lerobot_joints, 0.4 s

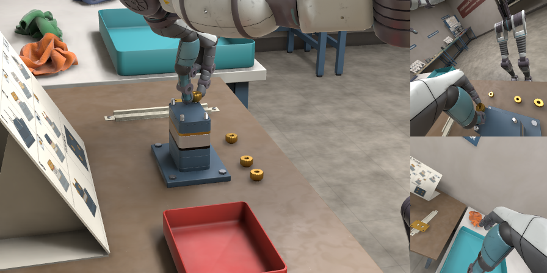R joints 29 106 -4 127 85 -58 42, 545 -430 444, 0 0 -100, 100 0 0, 119, tips 21 -14 152, 30 130 154, 6 130 155. L joints 85 34 -76 77 109 -88 -92, 691 113 136, 0 -1 -100, 66 75 0, 10, tips 21 -36 154, 23 -78 155, 9 -54 93. Torso joints 523. Camera 837 1342 585, -12 -91 -40, -99 13 1
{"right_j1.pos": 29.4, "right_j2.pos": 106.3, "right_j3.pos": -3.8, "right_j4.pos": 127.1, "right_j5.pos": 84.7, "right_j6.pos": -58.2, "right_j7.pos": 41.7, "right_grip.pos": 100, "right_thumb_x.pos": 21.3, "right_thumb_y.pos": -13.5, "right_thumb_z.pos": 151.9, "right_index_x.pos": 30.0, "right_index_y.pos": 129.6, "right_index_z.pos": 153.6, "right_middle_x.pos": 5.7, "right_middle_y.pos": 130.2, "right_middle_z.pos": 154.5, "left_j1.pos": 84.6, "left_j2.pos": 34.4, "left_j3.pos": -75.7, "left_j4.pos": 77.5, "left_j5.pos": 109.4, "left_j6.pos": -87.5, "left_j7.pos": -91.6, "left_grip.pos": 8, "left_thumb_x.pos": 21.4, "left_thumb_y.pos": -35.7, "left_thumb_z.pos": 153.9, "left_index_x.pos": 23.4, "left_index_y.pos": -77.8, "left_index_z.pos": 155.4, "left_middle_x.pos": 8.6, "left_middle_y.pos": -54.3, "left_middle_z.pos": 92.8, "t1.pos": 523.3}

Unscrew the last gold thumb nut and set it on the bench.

{"right_j1.pos": 29.4, "right_j2.pos": 106.2, "right_j3.pos": -4.0, "right_j4.pos": 127.1, "right_j5.pos": 84.6, "right_j6.pos": -58.1, "right_j7.pos": 41.7, "right_grip.pos": 100, "right_thumb_x.pos": 21.2, "right_thumb_y.pos": -13.5, "right_thumb_z.pos": 151.9, "right_index_x.pos": 30.0, "right_index_y.pos": 129.5, "right_index_z.pos": 153.6, "right_middle_x.pos": 5.7, "right_middle_y.pos": 130.2, "right_middle_z.pos": 154.5, "left_j1.pos": 83.5, "left_j2.pos": 37.1, "left_j3.pos": -75.3, "left_j4.pos": 80.8, "left_j5.pos": 108.8, "left_j6.pos": -80.2, "left_j7.pos": -81.1, "left_grip.pos": 0, "left_thumb_x.pos": 23.2, "left_thumb_y.pos": -54.6, "left_thumb_z.pos": 148.6, "left_index_x.pos": 25.6, "left_index_y.pos": -63.4, "left_index_z.pos": 150.5, "left_middle_x.pos": 8.7, "left_middle_y.pos": -53.4, "left_middle_z.pos": 88.8, "t1.pos": 524.3}
